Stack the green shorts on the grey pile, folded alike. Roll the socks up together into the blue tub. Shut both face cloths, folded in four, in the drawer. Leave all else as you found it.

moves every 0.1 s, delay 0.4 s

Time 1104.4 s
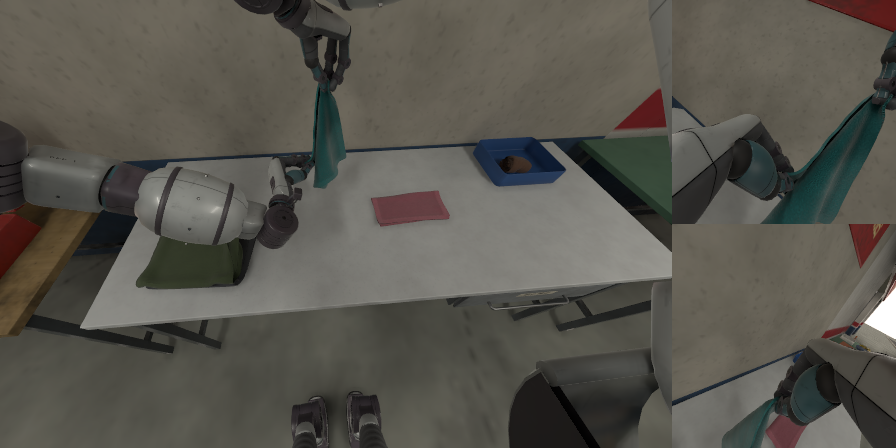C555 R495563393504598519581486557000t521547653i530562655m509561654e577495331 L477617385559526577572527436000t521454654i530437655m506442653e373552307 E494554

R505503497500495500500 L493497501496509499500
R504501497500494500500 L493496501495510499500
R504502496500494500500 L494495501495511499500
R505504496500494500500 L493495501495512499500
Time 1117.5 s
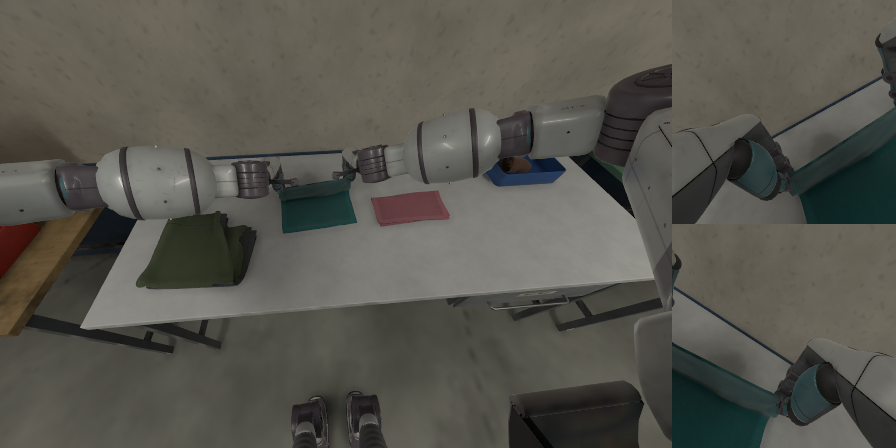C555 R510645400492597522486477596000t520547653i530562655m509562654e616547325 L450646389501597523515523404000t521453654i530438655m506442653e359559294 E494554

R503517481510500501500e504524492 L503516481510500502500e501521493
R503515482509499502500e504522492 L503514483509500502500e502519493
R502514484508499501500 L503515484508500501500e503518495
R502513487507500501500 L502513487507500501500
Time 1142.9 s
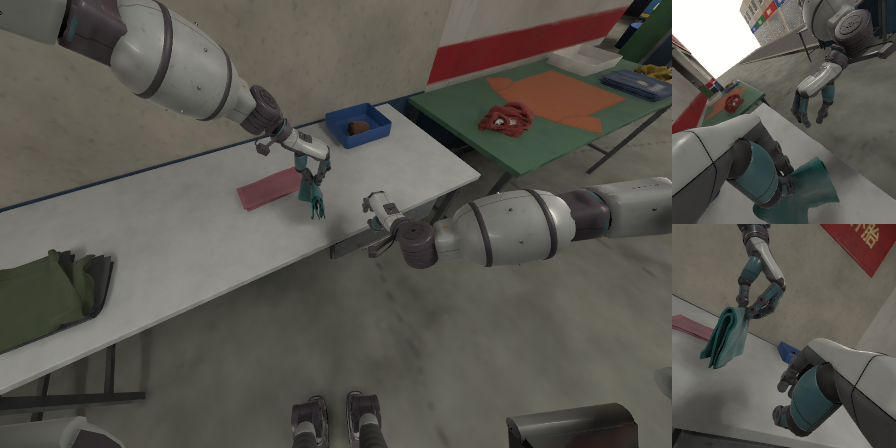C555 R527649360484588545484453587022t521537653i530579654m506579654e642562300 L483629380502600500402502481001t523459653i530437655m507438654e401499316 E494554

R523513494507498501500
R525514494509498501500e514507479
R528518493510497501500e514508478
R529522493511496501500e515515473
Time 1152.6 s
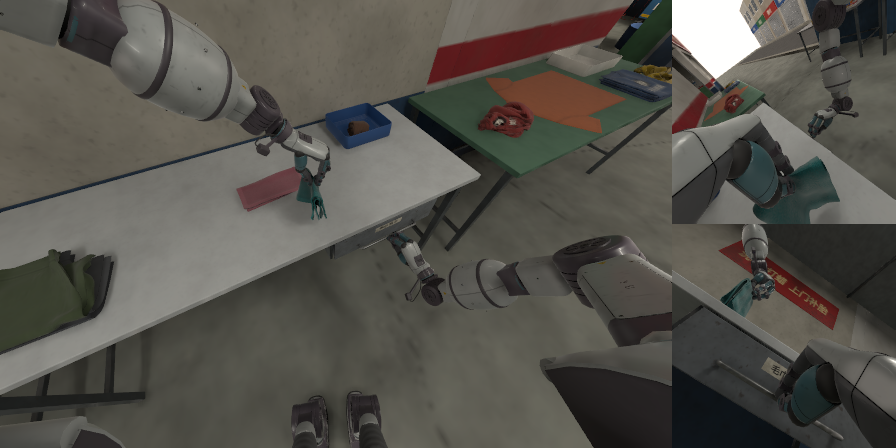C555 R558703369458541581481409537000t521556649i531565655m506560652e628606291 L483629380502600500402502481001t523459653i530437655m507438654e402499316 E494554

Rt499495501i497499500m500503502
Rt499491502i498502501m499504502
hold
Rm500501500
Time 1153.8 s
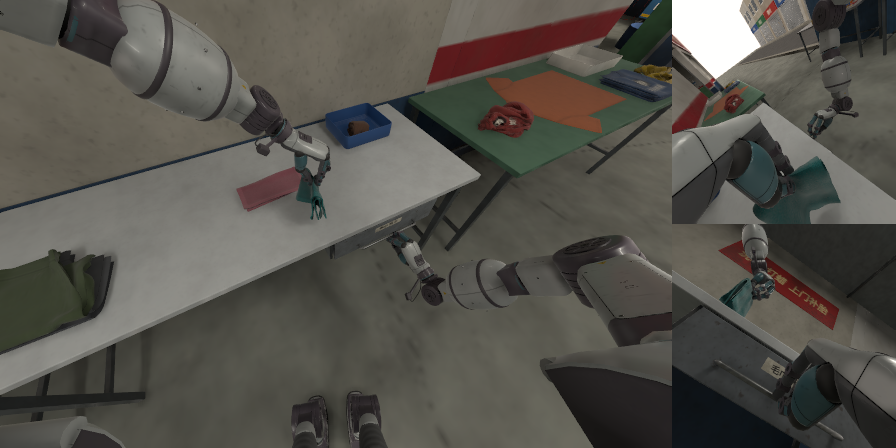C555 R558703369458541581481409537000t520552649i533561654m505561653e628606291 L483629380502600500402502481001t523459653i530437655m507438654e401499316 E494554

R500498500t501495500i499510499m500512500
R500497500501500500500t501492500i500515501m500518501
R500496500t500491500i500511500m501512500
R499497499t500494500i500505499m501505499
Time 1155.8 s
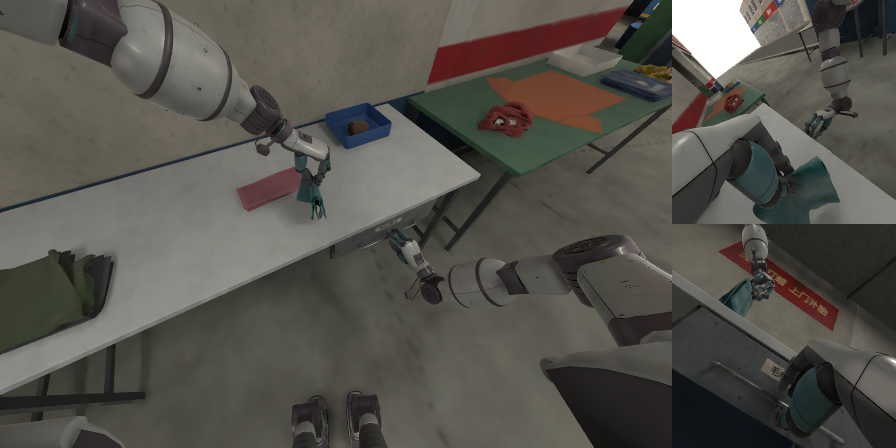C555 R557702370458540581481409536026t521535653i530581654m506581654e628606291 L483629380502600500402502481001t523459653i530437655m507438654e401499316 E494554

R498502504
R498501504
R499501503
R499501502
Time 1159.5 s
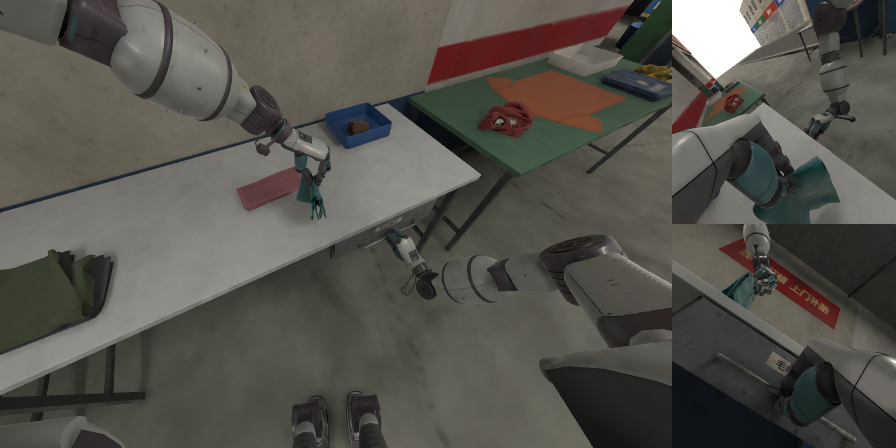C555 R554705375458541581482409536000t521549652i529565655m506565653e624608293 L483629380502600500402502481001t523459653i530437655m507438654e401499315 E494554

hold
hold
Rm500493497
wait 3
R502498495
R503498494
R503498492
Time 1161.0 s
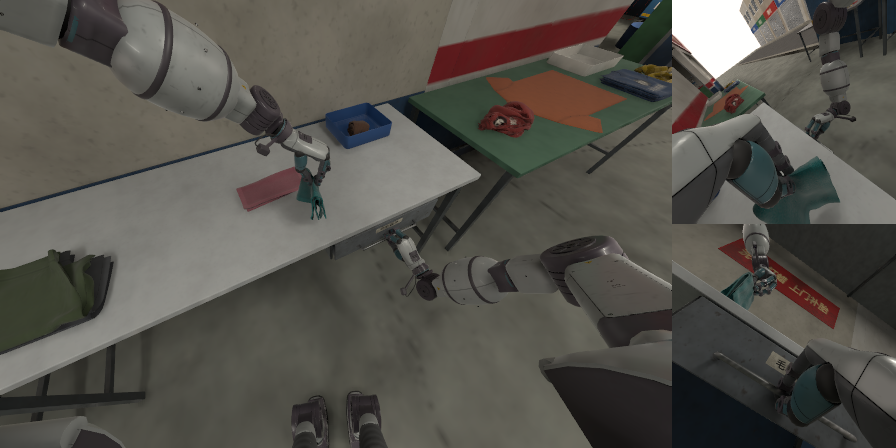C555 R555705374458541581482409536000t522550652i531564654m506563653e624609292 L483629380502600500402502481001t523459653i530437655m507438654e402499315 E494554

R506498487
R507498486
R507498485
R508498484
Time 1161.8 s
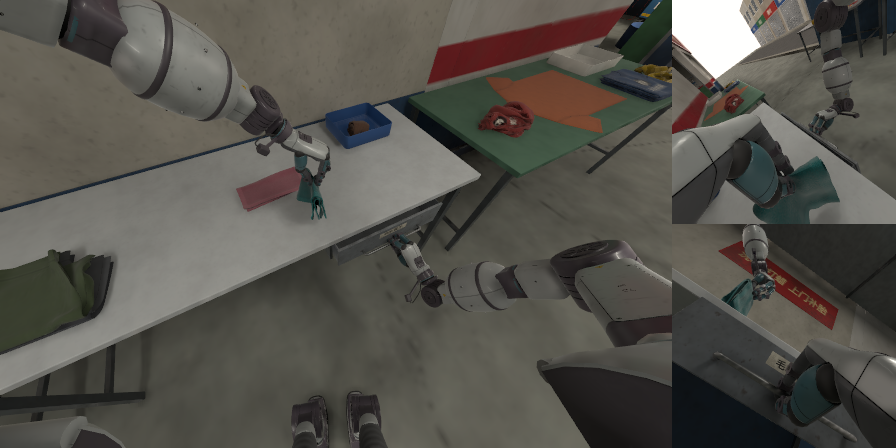C555 R558705368458541581482409536000t522550652i531564654m506563653e628608289 L483629380502600500402502481001t523459653i530437655m507438654e401499315 E494554

hold
R502498495
R504498492
R506498489
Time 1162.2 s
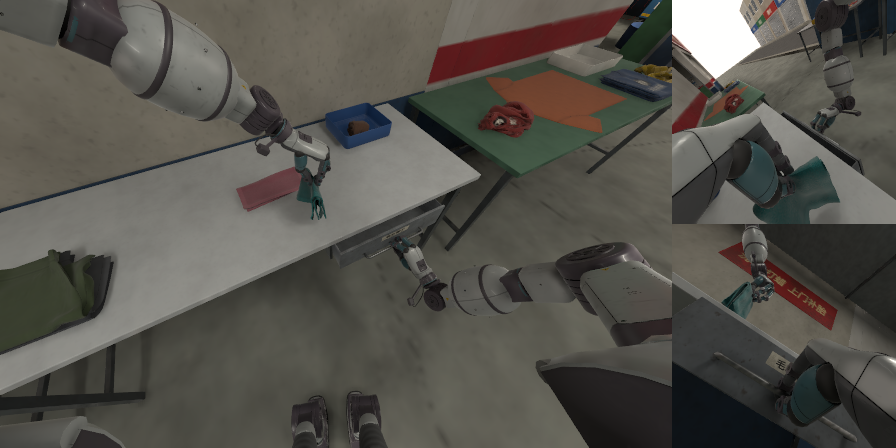C555 R560705365458541581482409536000t522550652i531564654m506563653e629607288 L483629380502600500402502481001t523459653i530437655m507438654e401499315 E494554

R508498485
R509498482
R511498479
R512498478
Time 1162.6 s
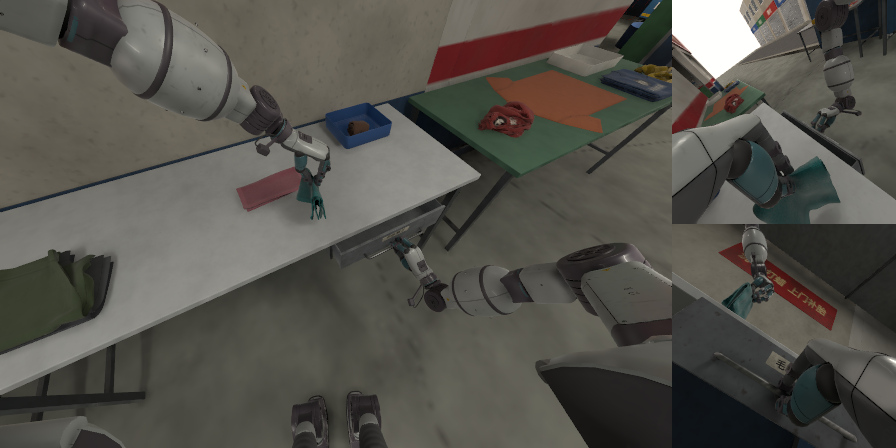C555 R560705364458541581482409536000t522550652i531564654m506563653e630607287 L483629380502600500402502481001t523459653i530437655m507438654e401499315 E494554

R513498476
R513498475
R513498475
R514498475
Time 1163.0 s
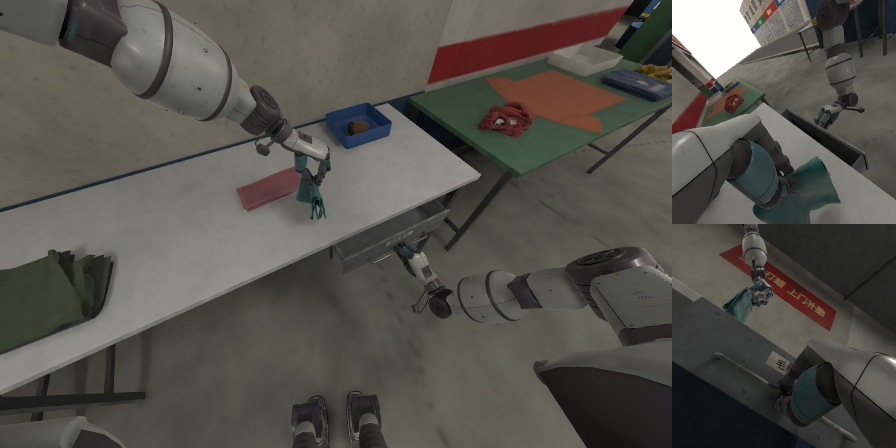C555 R563705359458541581482409536000t522550652i531564654m506563653e632607285 L483629380502600500402502481001t523459653i530437655m507438654e401499315 E494554

R514498475
R514498475
R513498476
R513498477
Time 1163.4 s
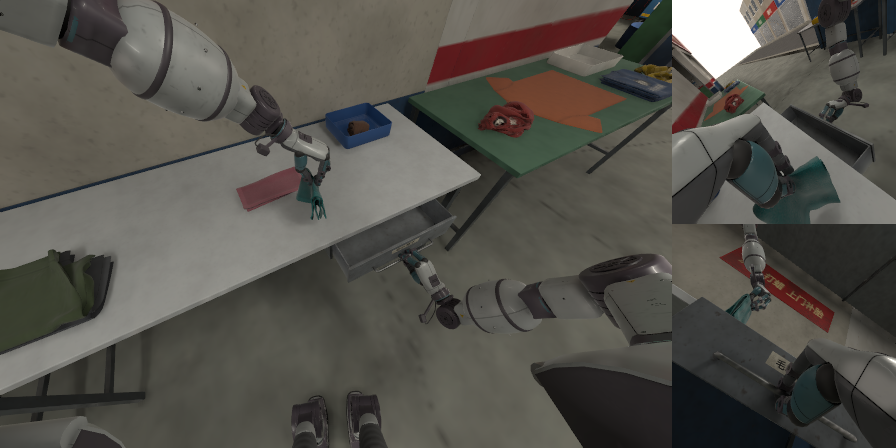C555 R567705350458541581482409536000t522550652i531564654m506563653e636606281 L483629380502600500402502481001t523459653i530437655m507438654e401499315 E494554

R513498478
R512498479
R511498481
R511498482
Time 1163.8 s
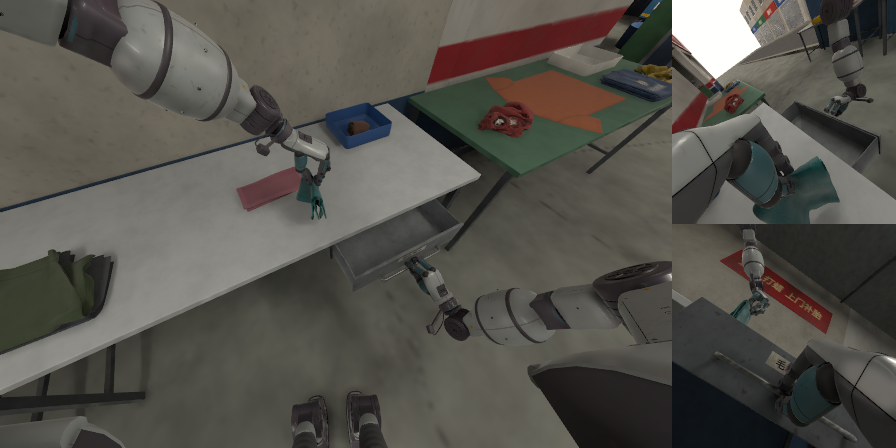C555 R572705341458541581482409536000t522550652i531564654m506563653e640605276 L483629380502600500402502481001t523459653i530437655m507438654e401499315 E494554

R510498483
R510498484
R509498486
R509498486
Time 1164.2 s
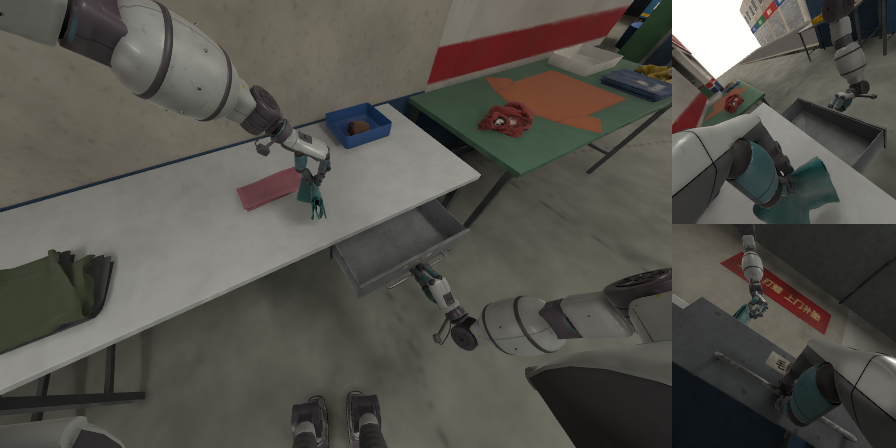C555 R576705334458541581482409536000t522550652i531564654m506563653e642604273 L483629380502600500402502481001t523459653i530437655m507438654e401499315 E494554

R508499487
R508499487
R508498488
R508498489
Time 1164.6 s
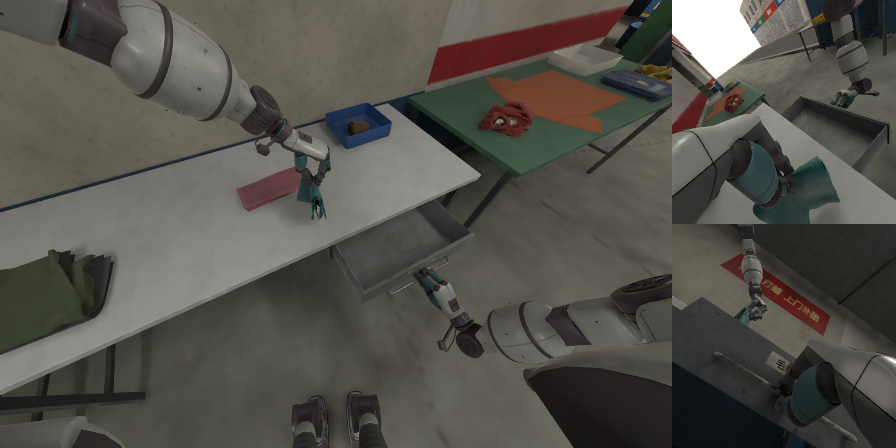C555 R578705329458541581482409536000t522550652i531564654m506563653e644604270 L483629380502600500402502481001t523459653i530437655m507438654e401499315 E494554

R507498490
R507498490
R507498490
R507498491
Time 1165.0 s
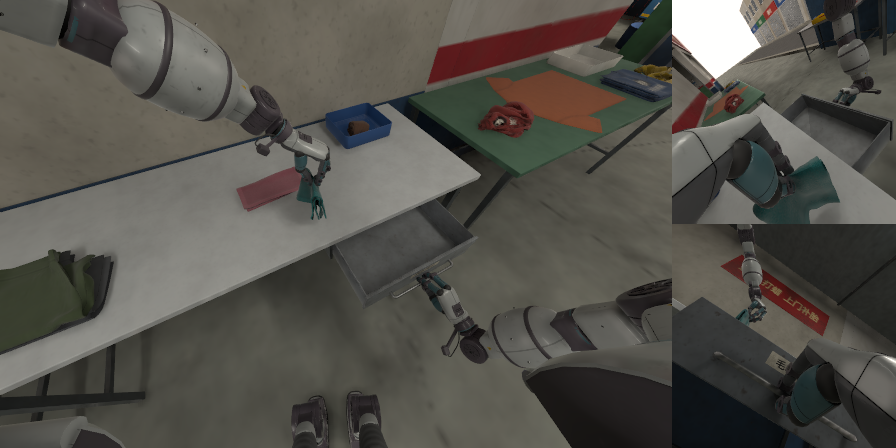C555 R581705325458541581482409536000t522550652i531564654m506563653e645603269 L483629380502600500402502481001t523459653i530437655m507438654e402499315 E494554

R506498491
R506498492
hold
R504498495
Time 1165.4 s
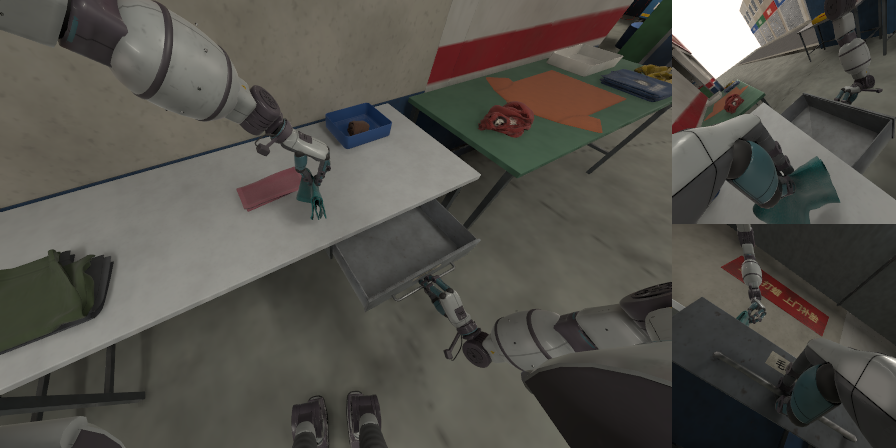C555 R582705323458540581482409536000t522550652i531564654m506563653e646603267 L483629380502600500402502481001t523459653i530437655m507438654e402499315 E494554

hold
hold
L504499493500499500500
L508499488e498498498
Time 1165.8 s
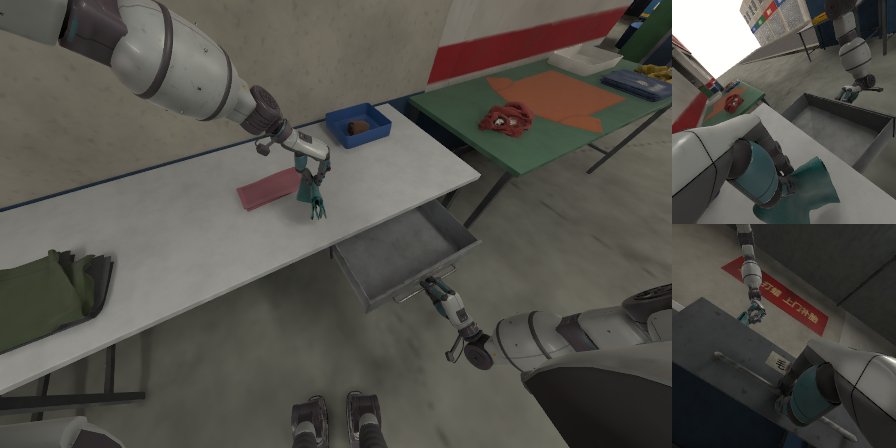C555 R582705321458540581482409536000t522550652i531564654m506563653e646603267 L483629380502600500402502481001t523459653i530437655m507438654e402499315 E494554

L511499485500498500500
L511500484500498500500
L512501482500498501500
L513501482500498500500
L515501481500497500500
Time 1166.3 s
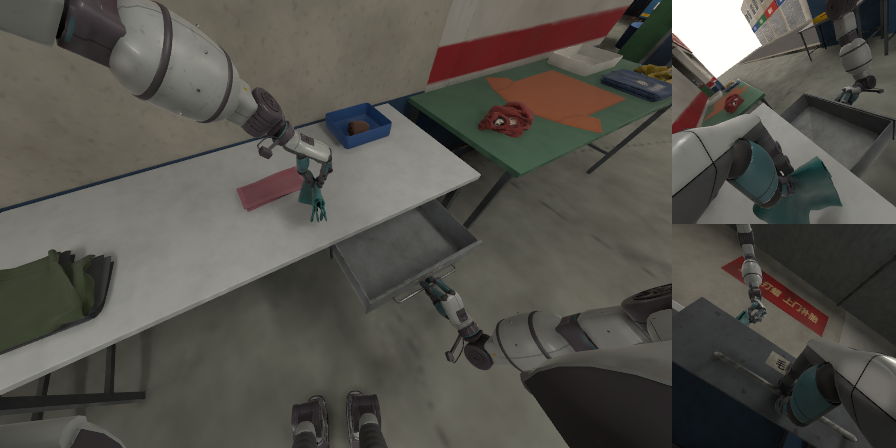C555 R582705322458540581482409536000t522550652i531564654m506563653e646603267 L485629377502600500402502480001t523459653i530437655m507438654e401498315 E494554

L515501480500497500500
L517501478500497500500
L519502477500497500500
L521504475500496501500
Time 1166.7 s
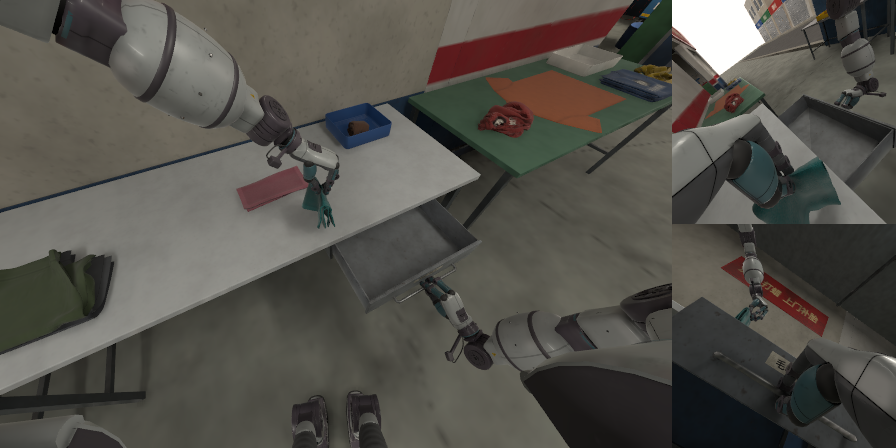C555 R582705322458540581482409536000t522550652i531564654m506563653e646603267 L491630370501600500403502476001t523459653i530437655m507438654e403496315 E494554

L522504475500496501500
L523505474500496500500
L523505474500495500500
L524508472500495500500
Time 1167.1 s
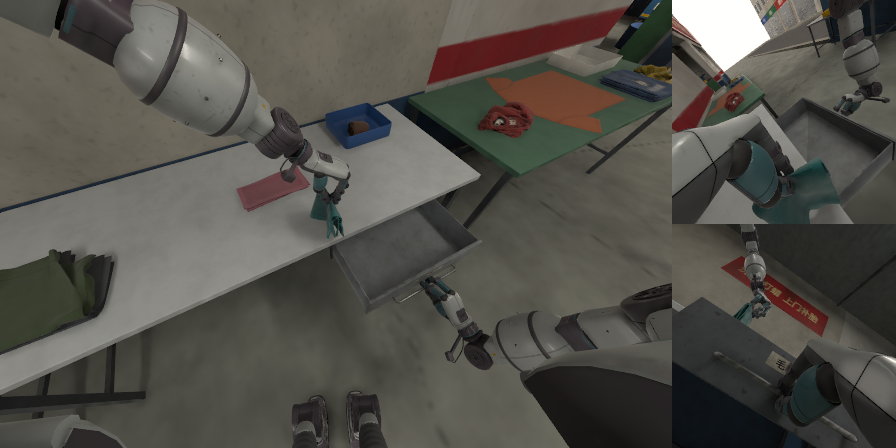C555 R583705322458540581482409536000t522550652i531564654m506563653e646603267 L498631361501600500404501471001t523459653i530437655m507438654e407493315 E494554

L527509472500495500500e524499507
L530514471500496500500
L531517472500496500500
L529520475500496500500e522521514
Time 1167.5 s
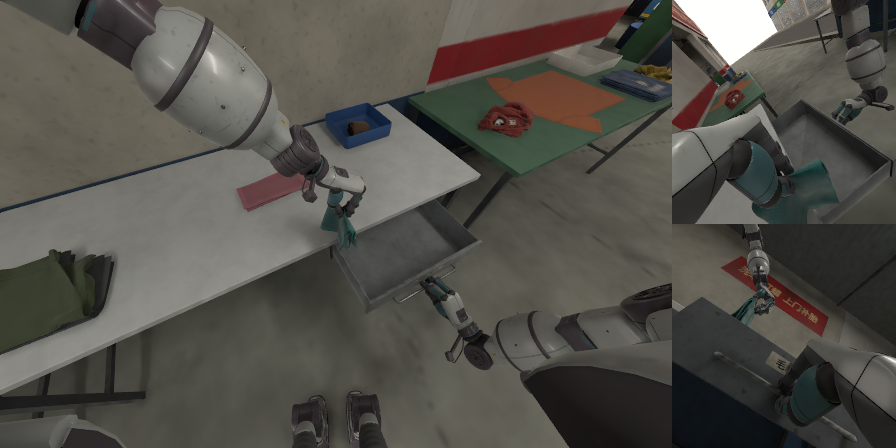C555 R583705322458540581482409536000t522550652i531564654m506563653e646603267 L508633350500600500407500464001t522459653i530437655m507438654e415491317 E494554

L524521481500496500500e513528514
L516523488500496500500e505532513
L509522496500497500500e500531511
L505525498499499501500e497533510
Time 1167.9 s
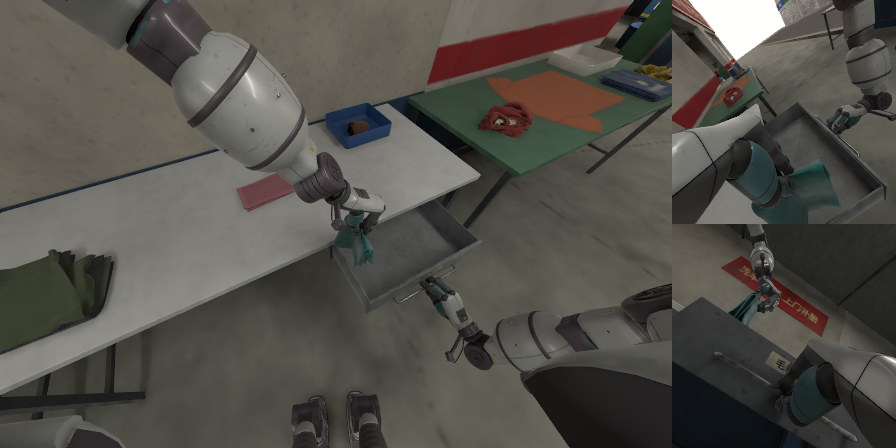C555 R582705321458540581482409536000t522550652i531564654m506563653e646603267 L520640338500600500409500458001t522459653i530437655m507438654e426493321 E494554

L503525500e496532509
L503522502500500501500e495529507
L502526499e495533507
L501523501500500501500e493531505
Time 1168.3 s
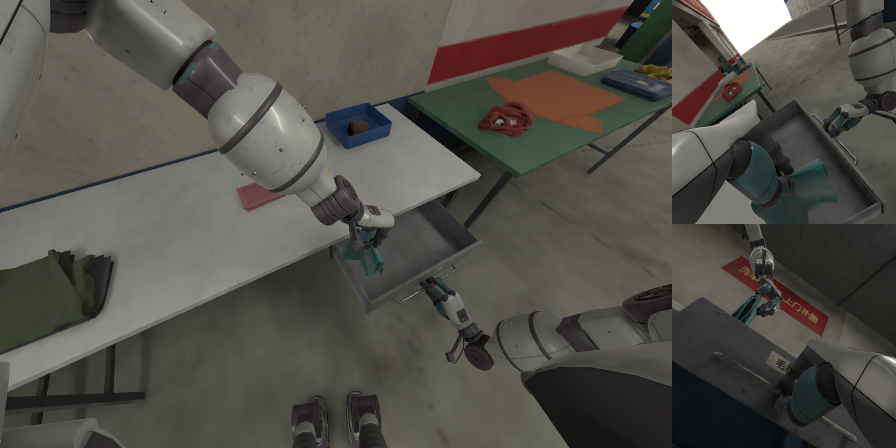C555 R583705321458540581482409536000t522550652i531564654m506563653e646603267 L526648334500600500411500454001t522459653i530437655m507438654e430505326 E494554

L501522500500500501500e492531504
L501521500500500501500e492531503
L501519500500500501500e492529502
L501519500e491529501
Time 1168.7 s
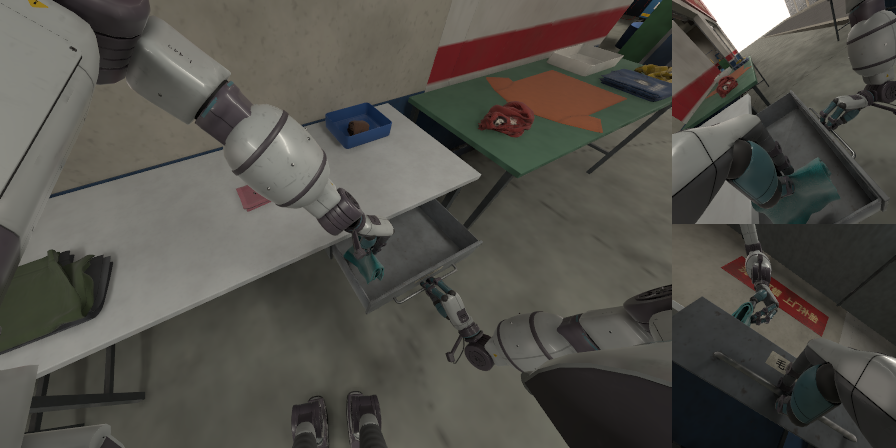C555 R583705321458541581482409536000t522550652i531564654m506563653e646603266 L528660334498600498411497454001t522459653i530437655m507438654e429518329 E494554

L500518499e491528500
L500510500500500500500e494517499
L500503499e497506500
Le499501500
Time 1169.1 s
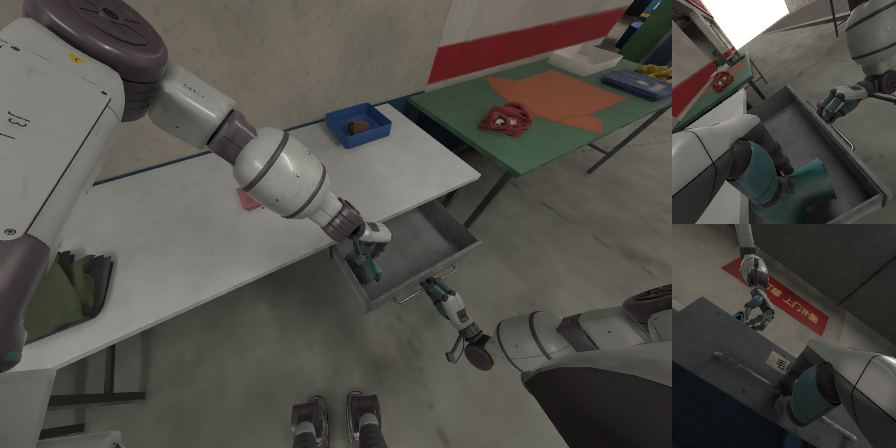C555 R583705321458541581482409536000t522550652i531564654m506563653e646603266 L528669334496600498411495454001t522459653i530437655m507438654e426531331 E494554

hold
hold
hold
hold
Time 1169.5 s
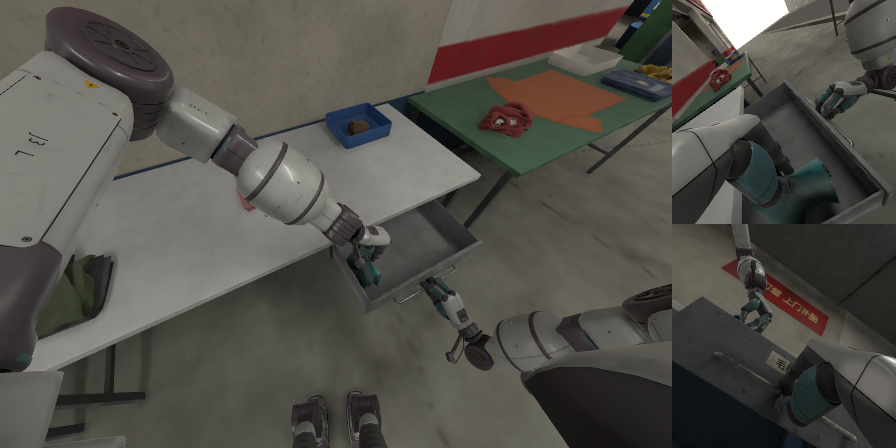C555 R583705321458540581482409536000t522551652i531564654m506563653e646603266 L528673334496600498411495454001t522459653i530437655m507438654e423538331 E494554

hold
L500499499
hold
L500499499
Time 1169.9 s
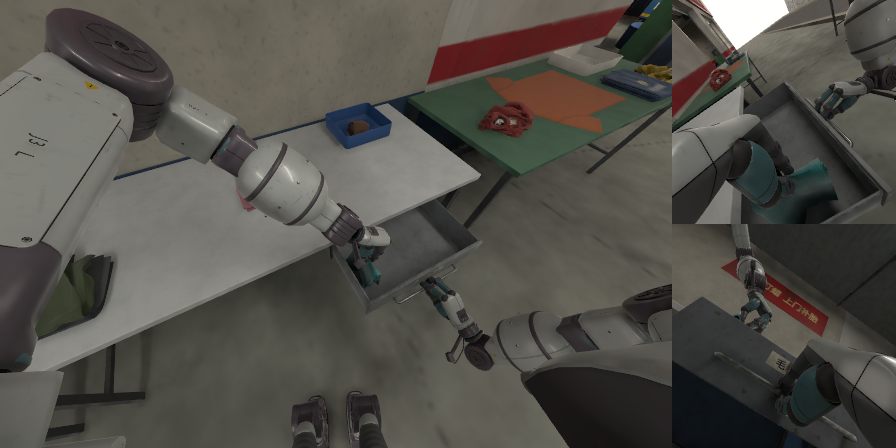C555 R583705321458540581482409536000t522550652i531564654m506563653e646603267 L528673334496600498411495454001t522459653i530437655m507438654e423538331 E494554

hold
hold
hold
hold
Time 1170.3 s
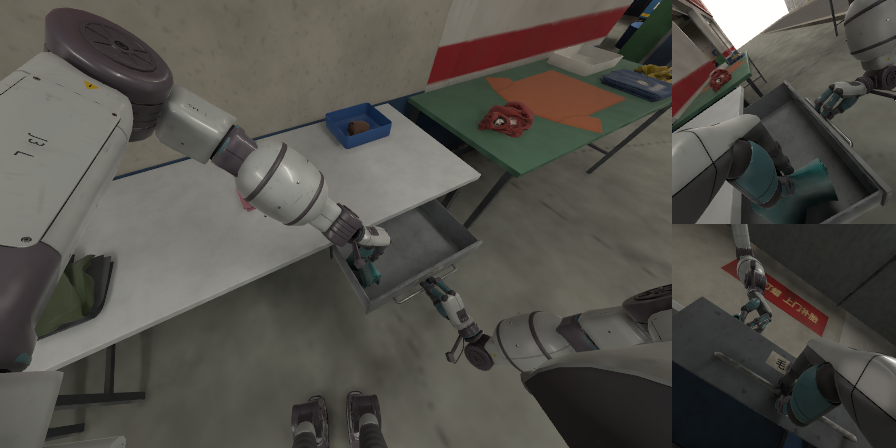C555 R583705321458540581482409536000t522550652i531564654m506563653e646603267 L528673334496600498411495454001t522459653i530437655m507438654e423538331 E494554

L503501501500499502500e506500501
L507503503499499503500e512501502
L510505505499500503500e516501503
L510506506499500503500e517501503
L511507506498500503500e518502503
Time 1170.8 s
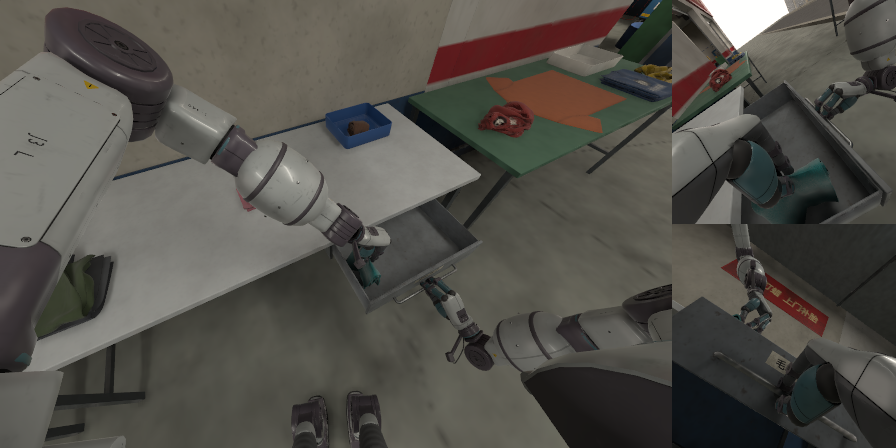C555 R583705321458540581482409536000t522550652i531564654m506563653e646603267 L528673334496600498411495454001t522459653i530437655m507438654e423538331 E494554

L512507507498500503500e519504503
L514509507498500504500e522506503
L515511508498500505500e525506502
L517512509498500506500e531505502
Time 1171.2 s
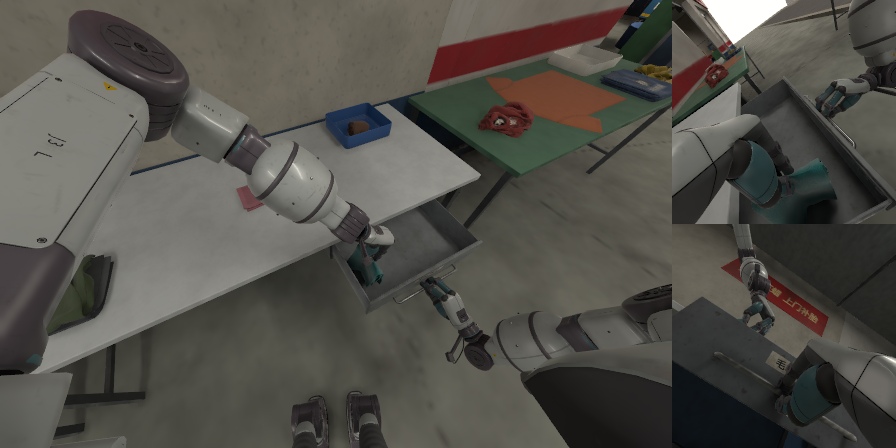C555 R583705321458540581482409536000t522550652i531564654m506563653e646603267 L531676336492600496412491454001t522459653i530437655m507438654e429539332 E494554

L518513509497500507500e536504501
L519515509497500507500e537507500
L520514510497500507500e534511499
L519515509496500508500e527520498
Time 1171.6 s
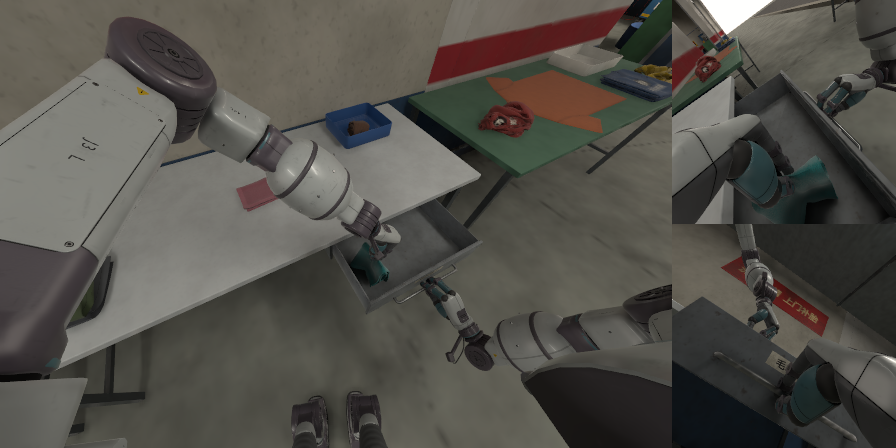C555 R583705321458541581482409536000t522550652i531564654m506563653e646603267 L537680339486599492413484454001t522459653i530437655m507438654e439541333 E494554

L517515509497500508500e519528497
L516514509497500507500e513532497
L514514507497500506500e510535496
L513513506498500505500e507534495
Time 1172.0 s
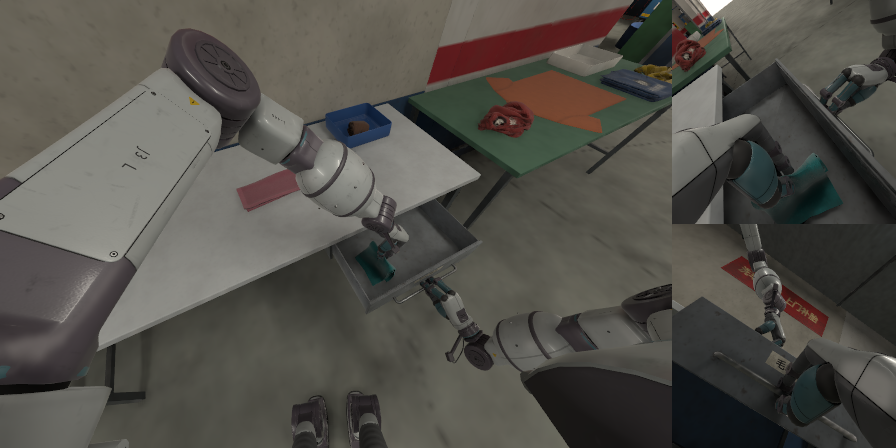C555 R582705321458540581482409536000t522550652i531564654m506563653e646603267 L544686343476596488415473455001t522459653i530438655m507438653e454544333 E494554

L512511506499500504500e507531493
L510511504498500504500e509527493
L508509504499500504500e511521494
L507509503499500504500e510519494
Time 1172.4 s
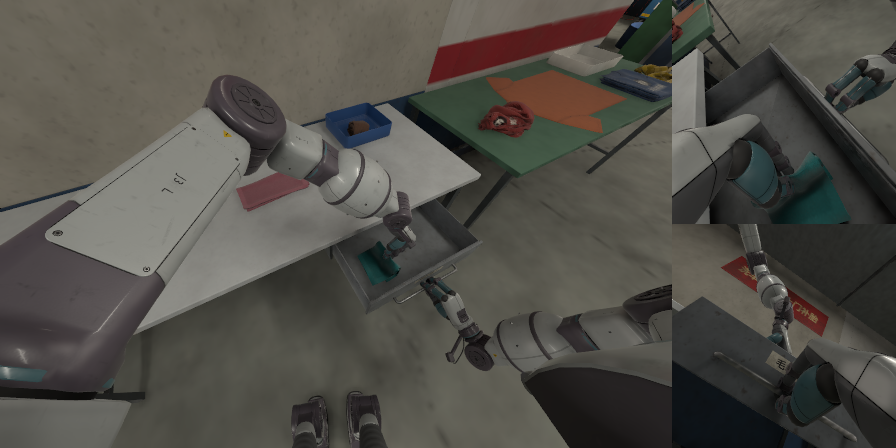C555 R583705321458541581482409536000t522551652i531564654m506563653e646603266 L551692346466592482418461457001t522460653i530438655m507438653e460558331 E494554

L506507503499500503500e508516494
L504503502
L501501500
hold
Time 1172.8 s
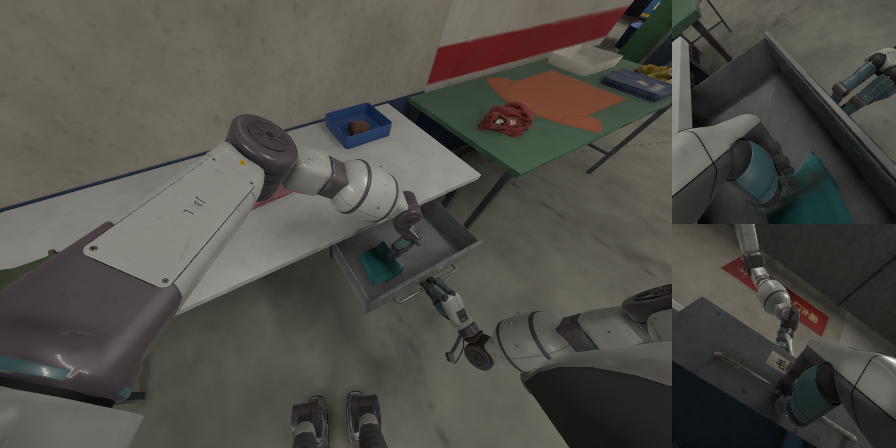C555 R583705321458541581482409536000t522550652i531564654m506563653e646603267 L555697349460589479421455459001t522460653i530438655m507439653e464570329 E494554

hold
L504498501e500504499
L507496503e501507498
L509495504e502508497
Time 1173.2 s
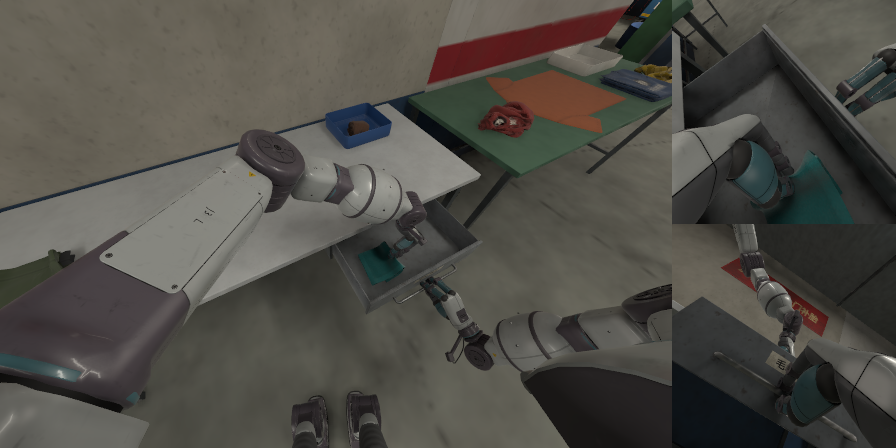C555 R583705321458541581482409536000t522550652i531564654m506563653e646603267 L557699350458588478422453459001t522460653i530438655m507439653e466575327 E494554

L510494504e503508497
L512495505501500499500e504511496
L513495506e504514494
L515494507e506517493
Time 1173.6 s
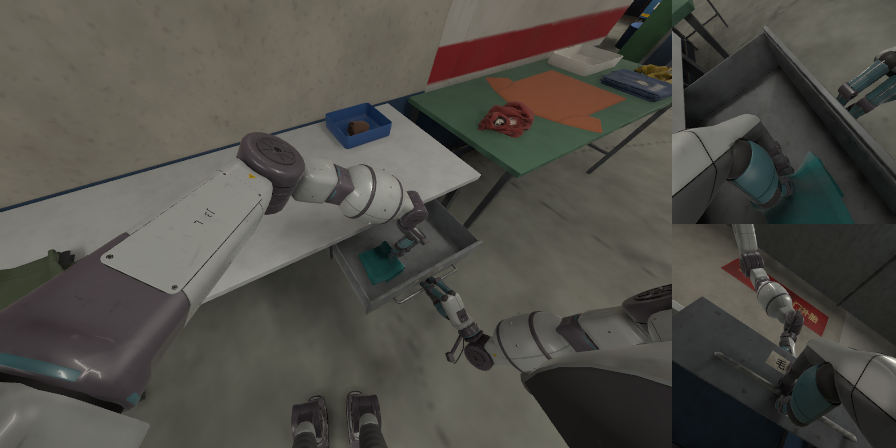C555 R583705321458541581482409536000t522550652i531564654m506563653e646603267 L558698350458588478422453459001t522460653i530438655m507439653e467576327 E494554

L516495508e509518492
L518497508501500498500e510518491
L520498510502500497500e510517490
L520499510503500496500e510518490
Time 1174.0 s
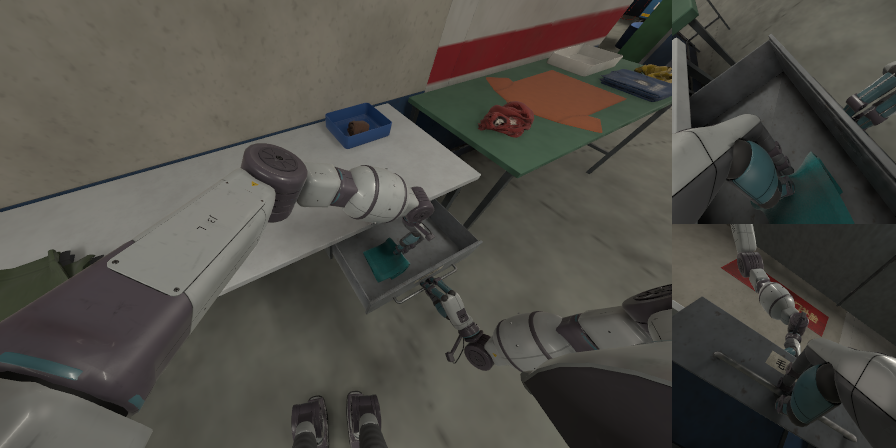C555 R583705321458541581482409536000t522550652i531564654m506563653e646603267 L563696353459589479422454459001t522460653i530438655m507439653e468581325 E494554

L520500509504501495500e508518490
L520498511504501494500e508516489
L520499510504500494500e509516489
L519500509504500494500e509516489
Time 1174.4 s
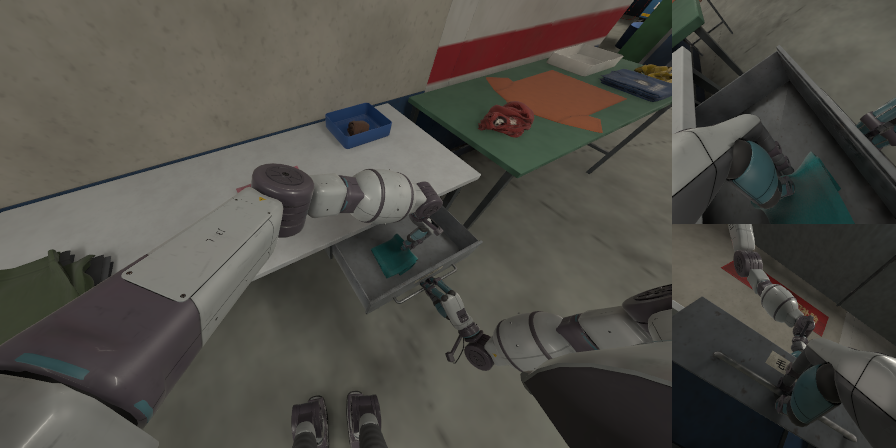C555 R583705321458541581482409536000t522550652i531564654m506563653e646603267 L571694357461590479421456458001t522460653i530438655m507439653e472589321 E494554

L517501507504500495500e508516490
L515502507504500495500
L514503506503500495500
L512502506503500495500
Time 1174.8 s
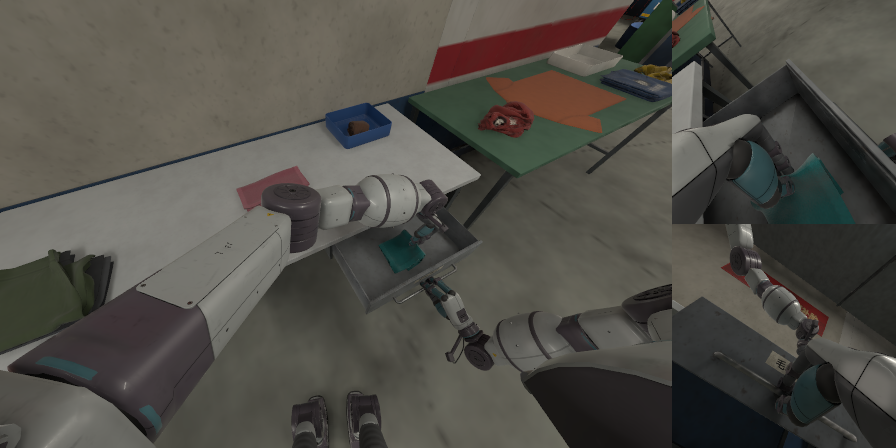C555 R583705321458541581482409536000t522550652i531564654m506563653e646603267 L580694362468593483417464457001t522459653i530438655m507438653e477596316 E494554

L510503505503500496500
L508503504502500496500
L507502503502500497500m500511494
L505501502
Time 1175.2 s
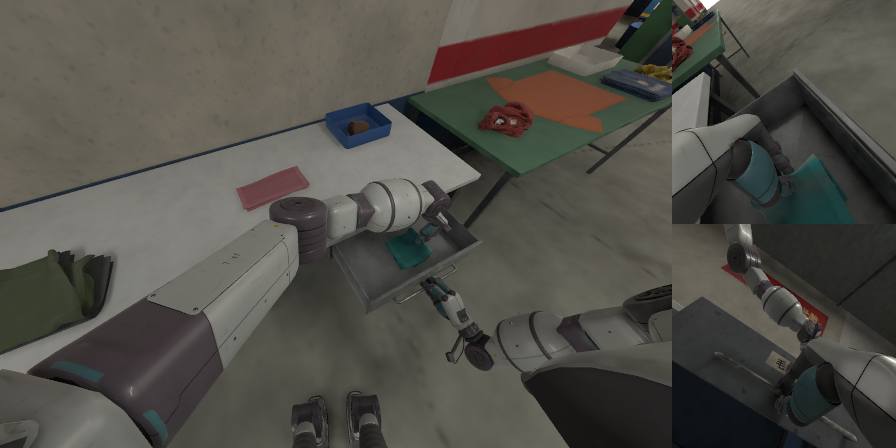C555 R583705321458541581482409536000t522550652i531564654m506563653e646603267 L587695365475596487415472455001t522459653i530438655m507438653e480600313 E494554

L502500500501500499500
hold
hold
hold
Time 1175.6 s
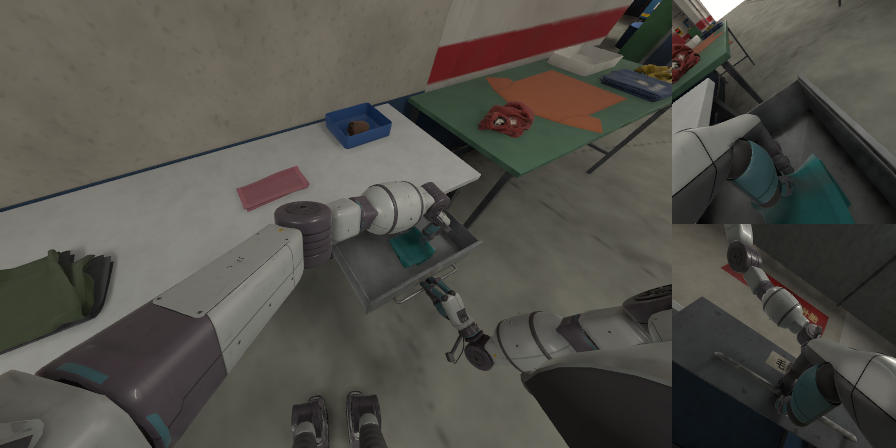C555 R583705321458541581482409536000t522550652i531564654m506563653e646603267 L591697367481598490414478455001t522459653i530438655m507438654e483602311 E494554

L502502501500499499500
L504503502
L505504502501498498500
L507505502502497498500
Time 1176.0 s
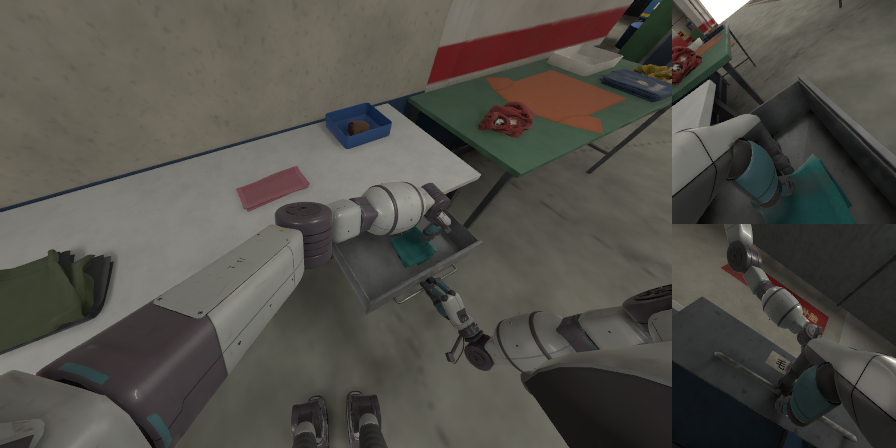C555 R583705321458541581482409536000t522550652i531564654m506563653e646603267 L591697367481598491413479454001t522459653i530438655m508438654e483602311 E494554

L507507503502497498500
L509506504502496497500
L509507505502495496500
L510508505503495496500
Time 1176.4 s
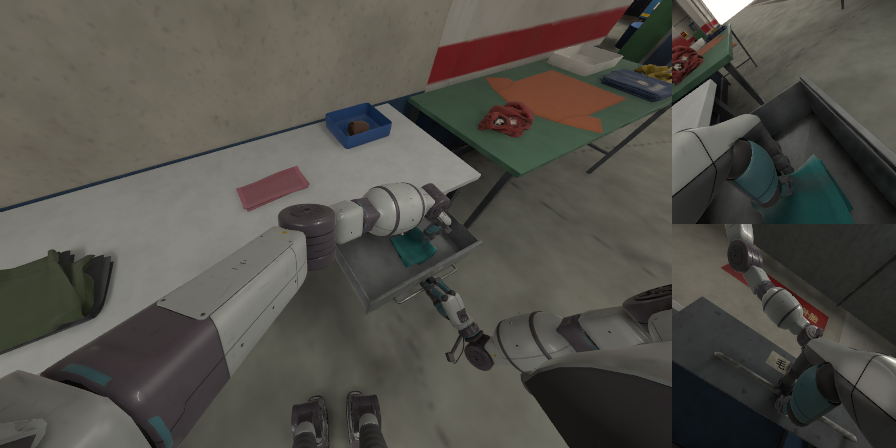C555 R583705321458541581482409536000t522550652i531564654m506563653e646603266 L592698368483598490414480454001t522459653i530438655m508438654e484603310 E494554

L509508505504495496500
L509507504504495495500
L508505503504495495500
L507504502503496495500
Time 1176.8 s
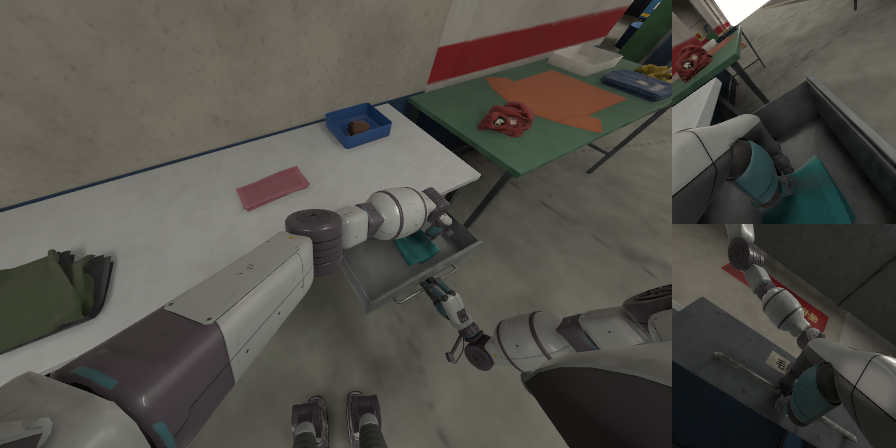C555 R583705321458541581482409536000t522550652i531564654m506563653e646603267 L597701370488599492416485448001t521459653i530438655m508438654e488604307 E494554

L506504502503497496500
L505504502503497497500
hold
hold
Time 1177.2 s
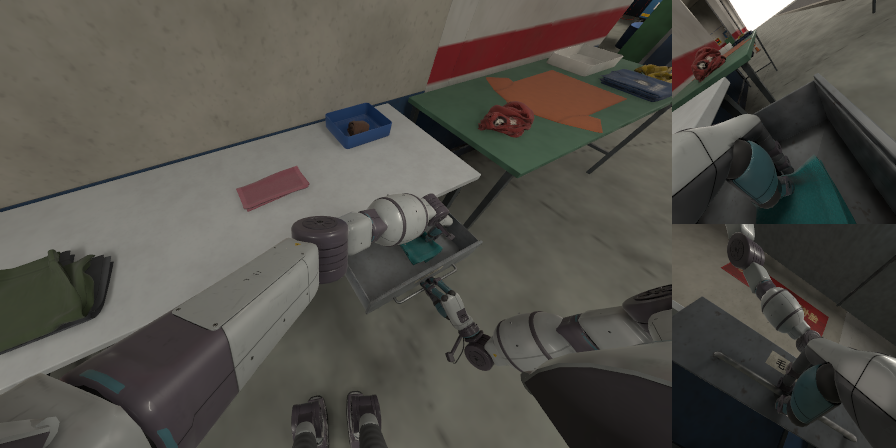C555 R583705321458541581482409536000t522550652i531564654m506563653e646603267 L600704372494600496420493441001t521459653i530438655m508438654e491606305 E494554

hold
L499499501t504466487i498523490m499509495
L500497501501501499500t502484494i499502498m498496498
L500496500502501498500t501505499i500485500m498481500
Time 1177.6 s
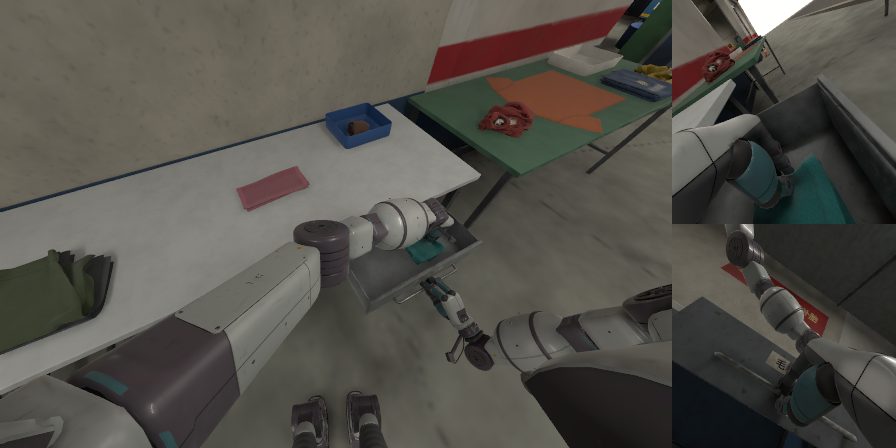C555 R583705321458540581482409536000t522550652i531564654m506563653e646603267 L603705373499600499422498438001t521458653i530437655m508437654e491608303 E494554

L500495500502501498500t501512501i500478500m499485500
L500494500501501498500t501515501i500478499m500481501e492497505
L500494500501501498500i500487499m500490501
L499497500t500503500i500496499m500495500
